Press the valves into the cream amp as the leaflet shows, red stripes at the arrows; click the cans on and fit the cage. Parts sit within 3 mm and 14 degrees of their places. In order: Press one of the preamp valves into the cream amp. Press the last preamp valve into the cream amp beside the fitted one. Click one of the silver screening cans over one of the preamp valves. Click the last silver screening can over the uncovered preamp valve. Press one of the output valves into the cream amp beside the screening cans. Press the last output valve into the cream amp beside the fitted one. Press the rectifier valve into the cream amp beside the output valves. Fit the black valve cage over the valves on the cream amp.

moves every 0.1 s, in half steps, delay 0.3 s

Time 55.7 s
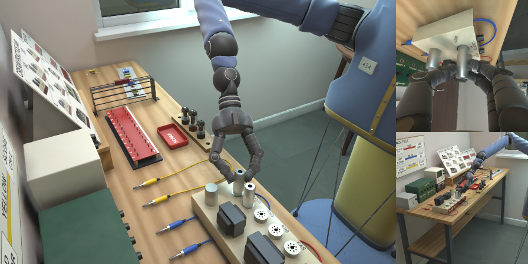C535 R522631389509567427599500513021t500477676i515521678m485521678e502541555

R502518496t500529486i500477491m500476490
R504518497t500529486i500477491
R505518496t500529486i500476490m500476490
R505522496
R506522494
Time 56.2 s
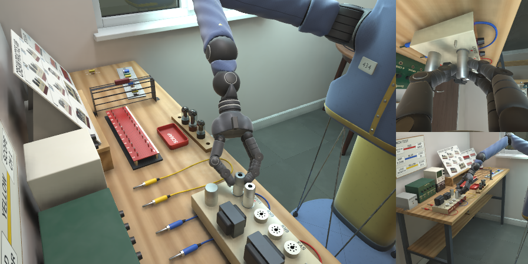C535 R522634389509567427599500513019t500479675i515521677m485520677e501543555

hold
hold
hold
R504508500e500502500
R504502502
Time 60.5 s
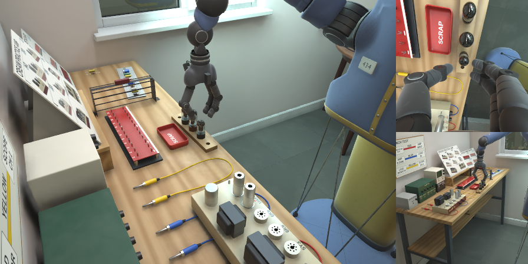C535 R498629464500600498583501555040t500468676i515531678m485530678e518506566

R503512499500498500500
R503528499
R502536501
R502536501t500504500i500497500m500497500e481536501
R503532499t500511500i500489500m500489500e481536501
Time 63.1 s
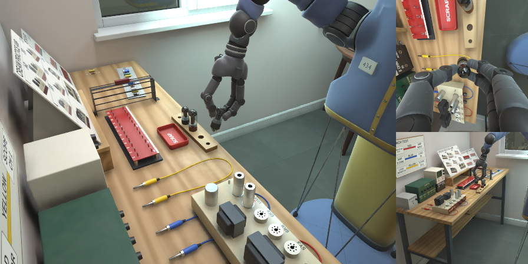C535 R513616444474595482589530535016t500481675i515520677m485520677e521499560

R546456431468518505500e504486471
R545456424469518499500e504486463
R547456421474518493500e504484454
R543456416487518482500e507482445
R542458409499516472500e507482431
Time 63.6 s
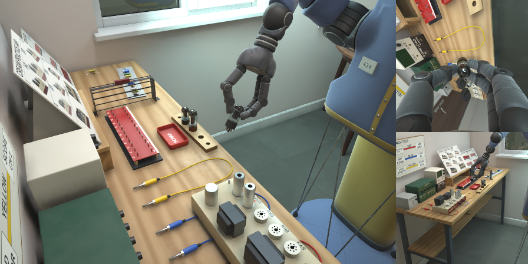C535 R524604426460584463589545506016t500481675i515520677m485520677e524492550

R537464406508514468500e507486420
R534470403513514468500e508490404
R527482399518512471500e508498387
R519496397523508474500e510506371
R506518399526504477500e510518362
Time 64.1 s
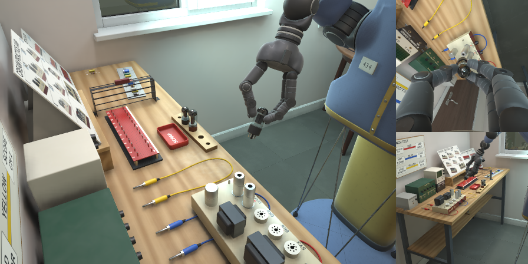C535 R535593402469587462595528487016t500481675i515520677m485520677e527485530

R497540408526500480500e513530362
R485566426526500482500e507544372
R479580446524500485500e503554388
R477586467516500491500e495556416
R483584482509500496500
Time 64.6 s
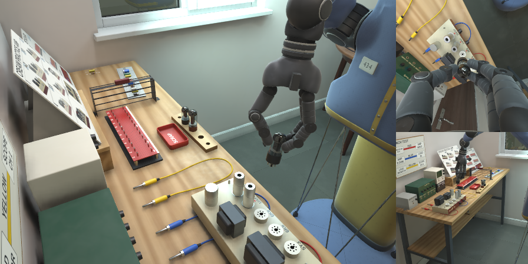C535 R539596375490598485598507484016t500481675i515520677m485520677e531487494

R493566492503500499500
R499546497
R501520498
hold
hold
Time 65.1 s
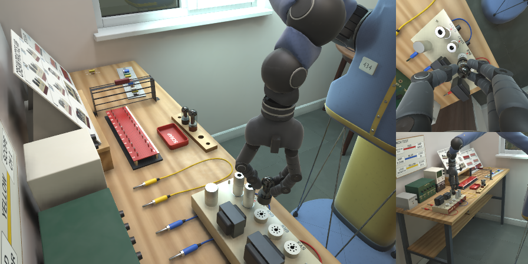C535 R533618367500600499599500485016t500481675i515520677m485520677e529501474

R503498499
hold
hold
R502498501
hold
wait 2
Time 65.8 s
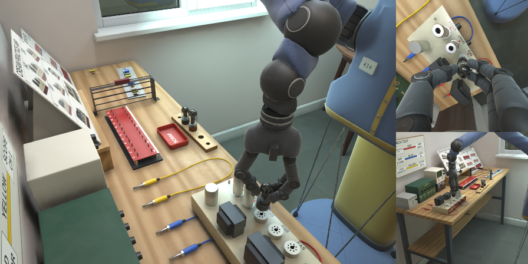C535 R533621367499600498599501485016t500481675i515520677m485520677e528503473

R503504499502498496500
R501512498503498495500
R500518500500498496500
R500518500499498497500
R502516501
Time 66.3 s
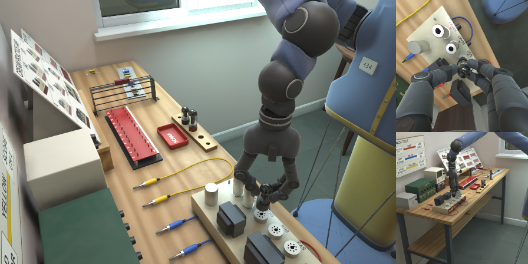C535 R533621367500600499599500485016t500481675i515520677m485520677e528503473

R504512497
hold
hold
hold
hold
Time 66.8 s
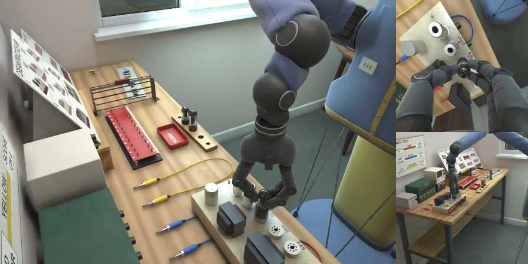C535 R533627367503600499599497487016t500481675i515520677m485520677e526507473

R503506499t500520491i500483493m500482493
R503514499t500525488i500478491m500477490
R503518499t500526487e498510492
R504520500t500527487i500477491m500476490
R504526500
R503532499t500528486i500478491m500477491
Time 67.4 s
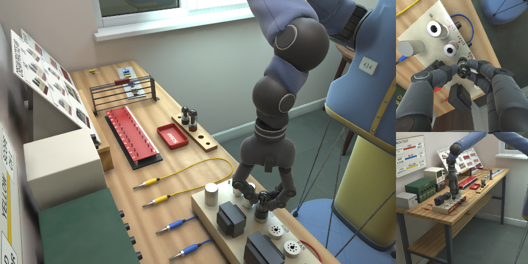C535 R533628367503600499599497486016t500481675i515519677m485519677e525508473

hold
R504530500
hold
hold
R504518500
R504506500
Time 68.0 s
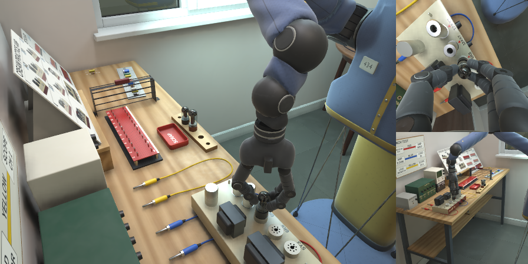C535 R533629367503600498599497486015t500482674i515520676m485520677e525508472

R504498500
R504494500
R504494500
hold
hold
R504496500t500514494i500488496m500488496
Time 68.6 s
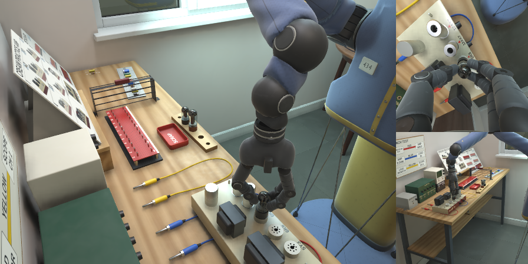C535 R533628367503600499599497487015t500482674i515520677m485520677e525508472

R504498500t500501500i500500501m500499500
Rt500499500i500502500m500501500
Rt500498500i500503500m500503500
Rt500497499i500504499m500504499
Rt500492500i500509500m500508500
Rt500489501i500509501m500510501
Ri500506501m500507501
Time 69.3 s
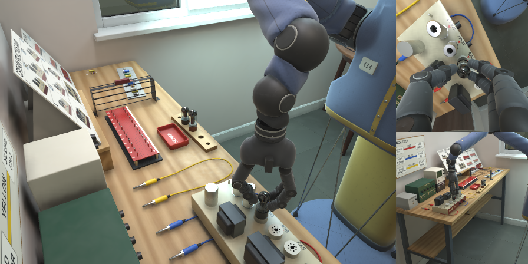C535 R533628367503600499599497487020t500479675i515522677m485521678e525507473

Rt500495501
R503494499
R503478499
R501460503
R496452516496498503500i500501500
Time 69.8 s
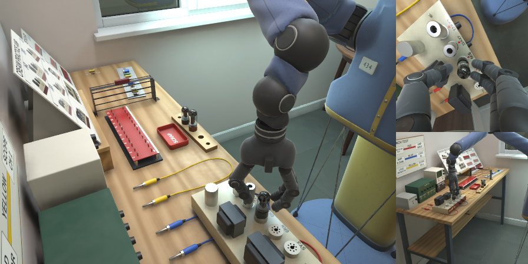C535 R533628367503600499599497486040t500468676i515530678m485531678e525508473

R488452535492496507500e494468558
R477462565484494512500e481466599
R468472589479492518500
R464482601476490523500
R463490603477488526500
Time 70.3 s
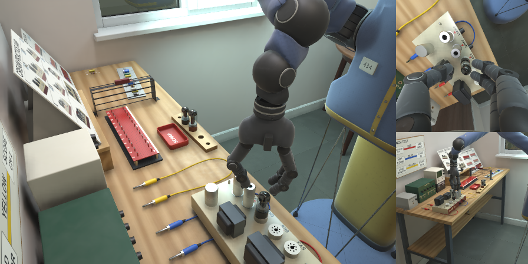C535 R530618372499600494599501489041t500468676i515531678m485531678e526501480

R466494597479488527500e483494638
R467498596482488529500e490496629
R466498597485488533500e494504622
R466500597487490532500e495512615
R463504598492490532500e499514608
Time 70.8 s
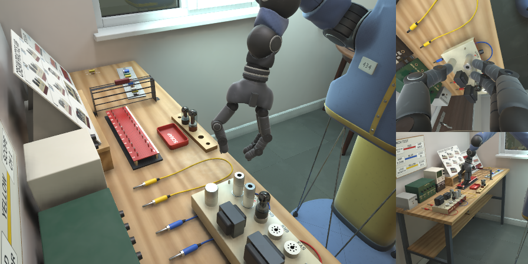C535 R520615399477593472597523497041t500468676i515531678m485531678e519496518

R462504600500490530500e501516600
R462504597513490514500e506514590
R461502595525490500500e512510579
R458504595532490490500e512508570
R459504594534490484500e511510560
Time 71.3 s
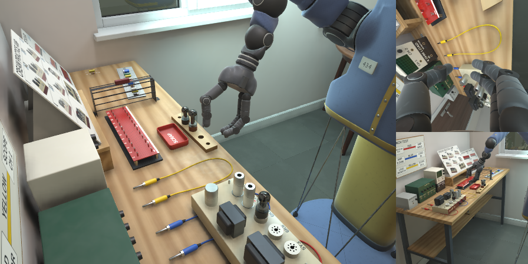C535 R509616427457582463587548505041t500468676i515531678m485531678e519498550

R457504593532490479500e509512555
R456506595529488475500e508514549
R457508593526488473500e494536549
R458510595523488474500e489550546
R457514597521490473500
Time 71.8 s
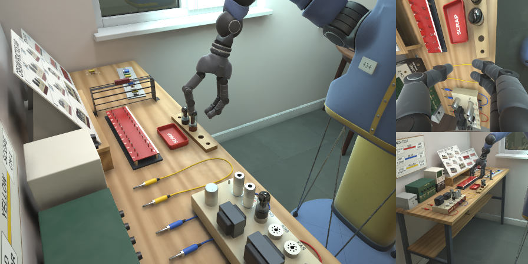C535 R498618451469593480590535524041t500468676i515531678m485531678e523500569

R459516594516490474500
R466522581510492481500
R471528566508494489500
R484530539505496496500e495518509
R496528516503496499500e495512502
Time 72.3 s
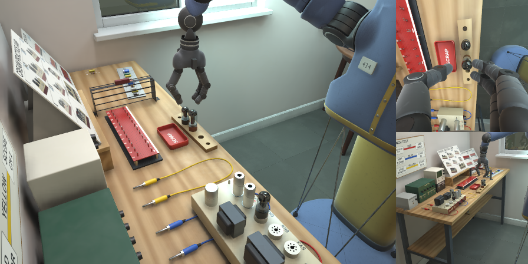C535 R486623481496600496592505540041t500468676i515531678m485531678e523510582

R503516504
hold
hold
hold
hold
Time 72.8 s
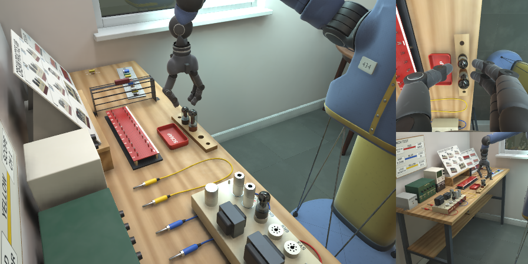C535 R483630488500600499590500543041t500468676i515531678m485531678e522514586

hold
R502496496
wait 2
R503500499
R503510499
R503522499
R503532499502502501500
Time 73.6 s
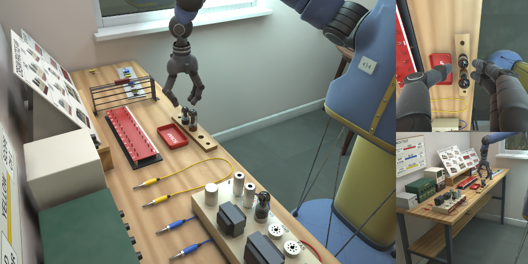C535 R482630488500600499590501543041t500468676i515531678m485531678e522514586

R504536500t500503500i500497500m500496500
R504532500500500500500t500511500i500489500m500488500
R503524499
R503510499t500503500i500498500m500498500
Rt500512496i500490497m500490497
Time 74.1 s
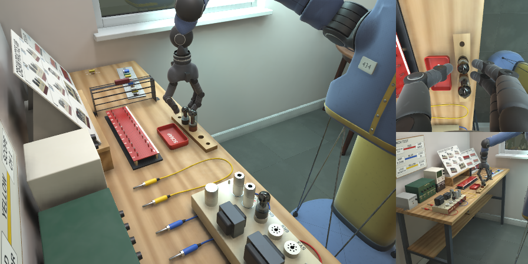C535 R483638488500600500591500542038t500469676i515530678m485530678e520518585

Rt500502500i500499500m500498500
Rt500513496i500489497m500489497
Rt500522490i500482493m500482493
Rt500528486i500477491m500477490
R503494499t500523489i500481493m500481492
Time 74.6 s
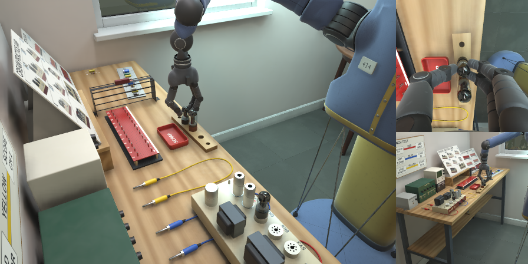C535 R483640488500600500591500542020t500479676i515521677m485520678e519520585

R503476499t500522490m500482493e505488498
R503452499t500521491
R504426497i500482494
R504412497t500520491i500483494m500483494
R504410497501500503500e523462503
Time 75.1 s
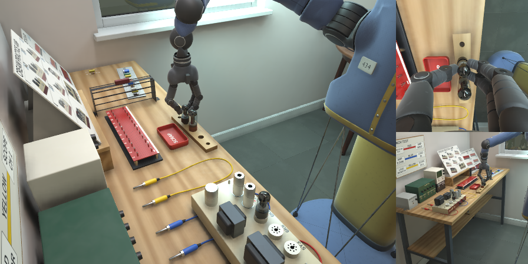C535 R482637488500600500591500542016t500481675i515520677m485519677e519518585

R506418492500500504500t500519492i500484494m500484494e523462503
R525434470496500512500m500485494e519472503
R544452447493500521500t500518492i500485494e512478499
R559468427489502528500t500518493i500485495m500486495e507480490
R567478418487502529500t500517493e502482483
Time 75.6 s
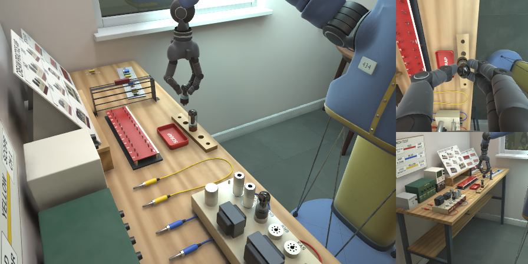C535 R483617488498600499591503542016t500481675i515520677m485519677e526509587

R569486414482500529500i500486495e498488478
R567490413478500529500e496488473
R566494415477498526500t500516493m500487495e493488467
R565496412476498523500e486490454
R563498411474498520500e484492446
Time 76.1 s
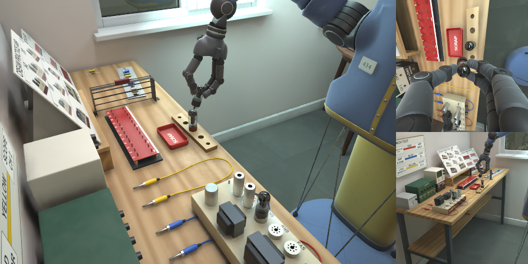C535 R499609466470595487586533539016t500480675i515520677m485519677e528501582

R562500410474498515500e483492439
R560500409478498507500e483492430
R556502408487496495500e485494426
R555502405497496485500e488494421
R551500405506498476500e489496415
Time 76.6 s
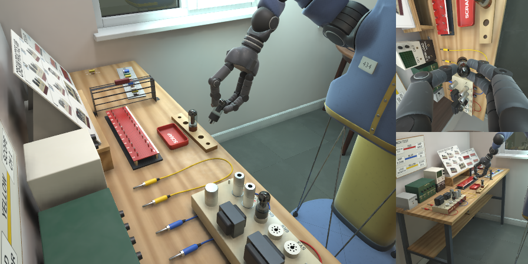C535 R515609441453582467577556530016t500480675i515520677m485519677e525495564

R549500404513498471500e491496407
R547502403516498470500e494498397
R545502399520500472500e498502385
R543504398522500471500e502508374
R540506399523500474500e508512366
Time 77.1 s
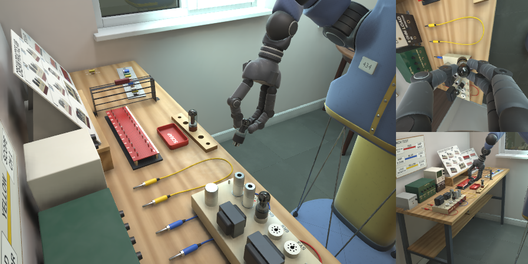C535 R529610415470590470586540533016t500480675i515520677m485519677e523491538

R539508398523502478500e516514359
R536510395523502483500e525518355
R531510396519500485500e532522360
R524514395512500490500e532526372
R514516398506502497500e532530390
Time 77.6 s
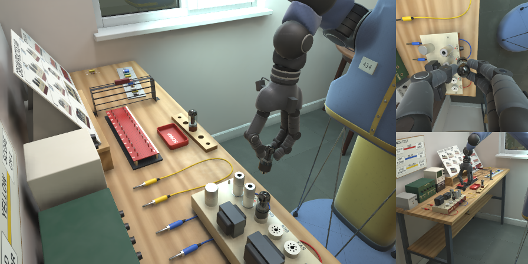C535 R540612388493599491592510537016t500480675i515520677m485519677e526491501

R501520410e527532408
R490522422e522532425
R482522445e511528449
R482518470
R488508489
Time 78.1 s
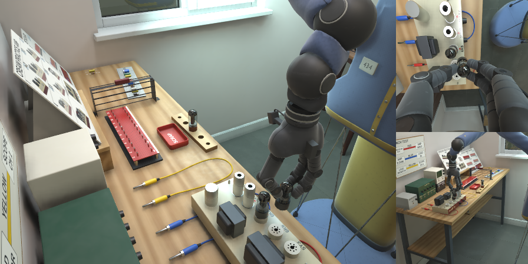C535 R543617361499600501593500537016t500480675i515520677m485519677e535498468

hold
hold
hold
hold
hold
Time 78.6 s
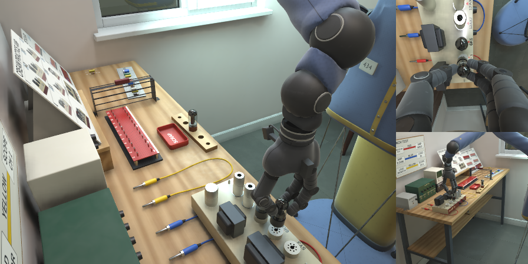C535 R540621355499600500593501537016t500480675i515520677m485519677e536502461

R503500499
R502500501
hold
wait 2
R503504499500502496500
R503510499499504493500
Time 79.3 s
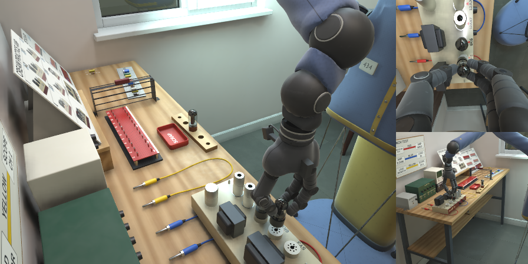C535 R539621355499600500593501537016t500480675i515520677m485519677e536502461

R500516500499504493500
R500516500500502496500
R502514501499502497500
R504510500
hold
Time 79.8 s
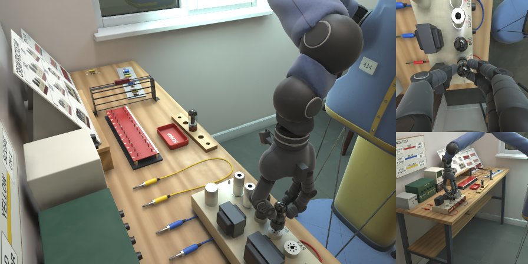C535 R539624355503600500594497534016t500480675i515520677m485519677e534505462

hold
R503498499
hold
R502500501t500519492i500483493m500485494
R502506501t500525489i500478491m500480492
R503512499t500526487i500478490m500479491
R503516499
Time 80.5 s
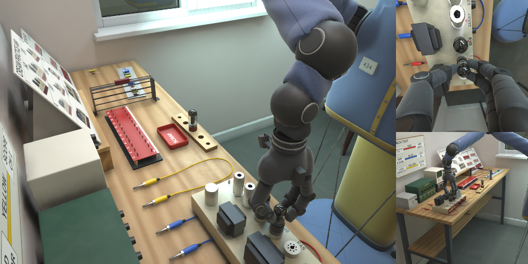C535 R539626355504600499594496534016t500480675i515520677m485519677e532507462

R504518500t500525488i500478491
R504524500t500526488i500477491m500478491
R503530499t500528486m500477490
R504530502
hold
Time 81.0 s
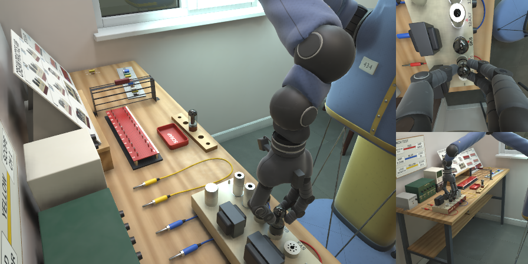C535 R539628355504600499594497534015t500481675i515519677m485518677e531508462

hold
R504516502
R504504502
R504498502
R504494502
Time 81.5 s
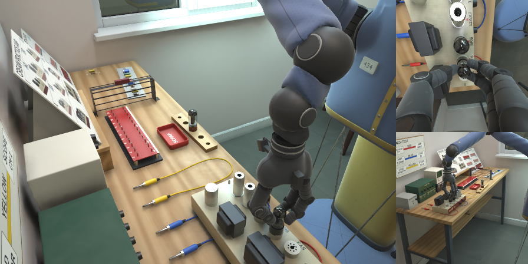C535 R539628355504600499594496534015t500482674i515519677m485518677e531509461

R504494502
R504494502
hold
hold
R504496502t500515494i500488496m500488496
R504498502t500501500i500499500m500499500
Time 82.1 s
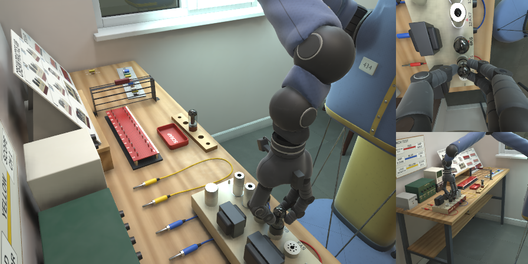C535 R539628355504600499594496534015t500481675i515519677m485518677e531509462

Rt500499500i500501500m500501500
Rt500498500i500503500m500503500
Rt500497500i500504500m500504500
Rt500492500i500509500m500509500
Rt500489500i500509500m500511500
Rt500492501m500508501
hold
R503496499i500501501
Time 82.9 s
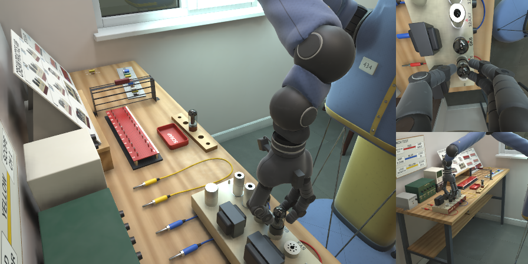C535 R539628355504600499594496534025t500476675i515524677m485523678e531508462

R503480499e511486497
R502462501t500497500i500502500m500502499e512478502
R500448509496500503500i500502500m500502500
R494446524493502505500
R482454551485502510500m500501500
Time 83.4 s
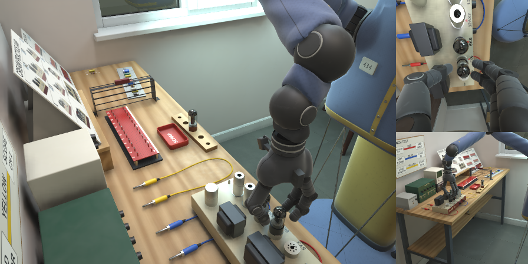C535 R539627355504600499594496534041t500468676i515531678m485532678e532507462

R472464578479504514500
R465476595475506516500e451480642
R464486601474506520500e458486646
R467494600473506522500e464496644
R468500598474506523500e470504636
